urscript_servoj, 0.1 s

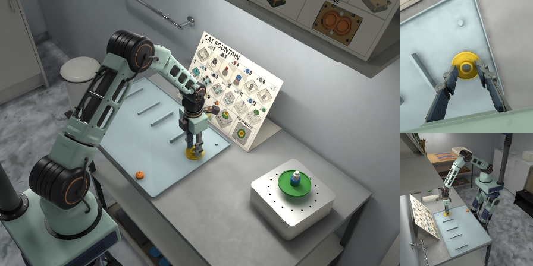R joints -16 52 -6 94 8 34 14, 548 108 34, 0 0 -100, -14 -99 0, 44. Torso joints 416. Base. Camera -137 -694 1205, 46 52 -72, 74 -67 -1
servoj([-0.2744, 0.9113, -0.0961, 1.6394, 0.1379, 0.5956, 0.2367])
rq_move(174)
set_torso([0.416])
set_base([0.000, 0.000, 0.0000])

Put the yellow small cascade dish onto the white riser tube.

servoj([-0.2746, 0.9111, -0.0962, 1.6389, 0.1378, 0.5964, 0.2369])
rq_move(220)
